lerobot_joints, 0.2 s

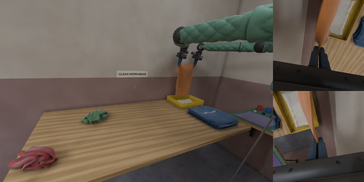R joints 91 40 -92 73 84 -78 -57, 1009 -327 462, 20 0 -98, 98 0 20, 3. L joints 90 9 -91 60 81 -82 -38, 1009 -85 465, 20 0 -98, -98 0 -20, 4. Torso joints 933. Base. Camera -82 925 531, 87 -40 -28, -40 -91 7
{"right_j1.pos": 91.0, "right_j2.pos": 40.0, "right_j3.pos": -92.1, "right_j4.pos": 72.8, "right_j5.pos": 84.3, "right_j6.pos": -78.4, "right_j7.pos": -56.7, "right_grip.pos": 2, "left_j1.pos": 90.3, "left_j2.pos": 8.7, "left_j3.pos": -90.6, "left_j4.pos": 60.4, "left_j5.pos": 81.0, "left_j6.pos": -82.0, "left_j7.pos": -37.8, "left_grip.pos": 4, "t1.pos": 933.3, "forward.pos": 0.0, "left.pos": 0.0, "turn_left.pos": 0.0}

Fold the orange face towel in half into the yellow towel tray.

{"right_j1.pos": 90.6, "right_j2.pos": 39.2, "right_j3.pos": -91.9, "right_j4.pos": 70.6, "right_j5.pos": 83.9, "right_j6.pos": -77.7, "right_j7.pos": -57.9, "right_grip.pos": 1, "left_j1.pos": 89.9, "left_j2.pos": 7.2, "left_j3.pos": -90.5, "left_j4.pos": 57.3, "left_j5.pos": 80.5, "left_j6.pos": -81.4, "left_j7.pos": -39.2, "left_grip.pos": 2, "t1.pos": 933.3, "forward.pos": 0.0, "left.pos": 0.0, "turn_left.pos": 0.0}
